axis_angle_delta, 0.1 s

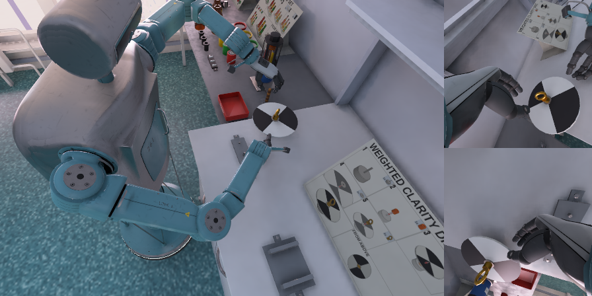R 539 145 65, 30 94 -19, -2 -19 -98, 22, tips 15 28 125, 21 65 125, 4 65 125. L 519 295 202, 28 4 -96, -91 34 -25, 34, tips 15 -22 124, 21 -71 125, 4 -71 125. Base. Camera 346 -426 825, 1 56 -83, 100 7 5

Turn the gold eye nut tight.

right position: -1.0 -3.0 1.7; rotation: -0.77 -0.58 0.25 6.1; gripper: 2.3; thumb: 0.0 -0.1 0.0; index: 0.0 0.0 0.0; middle: 0.0 0.0 0.0
left position: -0.6 0.3 0.5; rotation: -0.11 -0.74 0.66 3.7; gripper: 3.4; thumb: -0.1 0.0 0.0; index: 0.0 0.1 0.0; middle: 0.0 0.1 0.0
base: 0.0 0.0 0.0
